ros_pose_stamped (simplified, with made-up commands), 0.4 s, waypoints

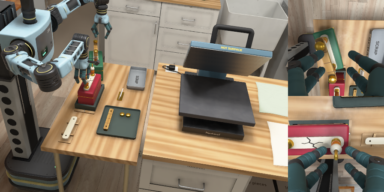R 340 -94 176, 0 0 -100, -1 -100 0, 32, tips 19 -24 130, 19 24 131, -19 25 131, -19 -24 131. L 353 269 254, 0 0 -100, 100 0 0, 44, tips 19 30 131, 19 -30 131, -19 -30 131, -19 30 131. Base. Camera 736 -1334 1090, -4 79 -61, 99 12 9
right_pose: {position: {x: 0.3399, y: -0.0938, z: 0.1761}, orientation: {x: -1.000, y: 0.006, z: 0.000, w: 0.000}}
right_gripper: {position: 0.0323}
right_thumb: {thumb_x: 0.0189, thumb_y: -0.0240, thumb_z: 0.1304}
right_index: {index_x: 0.0186, index_y: 0.0245, index_z: 0.1307}
right_middle: {middle_x: -0.0186, middle_y: 0.0247, middle_z: 0.1307}
right_ring: {ring_x: -0.0186, ring_y: -0.0245, ring_z: 0.1309}
left_pose: {position: {x: 0.3527, y: 0.2694, z: 0.2540}, orientation: {x: 0.708, y: 0.707, z: -0.001, w: 0.001}}
left_gripper: {position: 0.0437}
left_thumb: {thumb_x: 0.0186, thumb_y: 0.0301, thumb_z: 0.1310}
left_index: {index_x: 0.0186, index_y: -0.0298, index_z: 0.1314}
left_middle: {middle_x: -0.0186, middle_y: -0.0298, middle_z: 0.1314}
left_ring: {ring_x: -0.0186, ring_y: 0.0301, ring_z: 0.1314}
base: {forward: 0.0000, left: 0.0000, turn_left: 0.000}

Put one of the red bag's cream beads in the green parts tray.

right_pose: {position: {x: 0.3413, y: -0.0940, z: 0.1749}, orientation: {x: -1.000, y: 0.006, z: 0.000, w: 0.000}}
right_gripper: {position: 0.0279}
right_thumb: {thumb_x: 0.0189, thumb_y: -0.0230, thumb_z: 0.1304}
right_index: {index_x: 0.0186, index_y: 0.0235, index_z: 0.1307}
right_middle: {middle_x: -0.0186, middle_y: 0.0237, middle_z: 0.1307}
right_ring: {ring_x: -0.0186, ring_y: -0.0225, ring_z: 0.1309}
left_gripper: {position: 0.0438}
left_thumb: {thumb_x: 0.0186, thumb_y: 0.0305, thumb_z: 0.1315}
left_index: {index_x: 0.0186, index_y: -0.0297, index_z: 0.1314}
left_middle: {middle_x: -0.0186, middle_y: -0.0297, middle_z: 0.1314}
left_ring: {ring_x: -0.0186, ring_y: 0.0310, ring_z: 0.1315}
base: {forward: -0.0001, left: 0.0000, turn_left: 0.000}
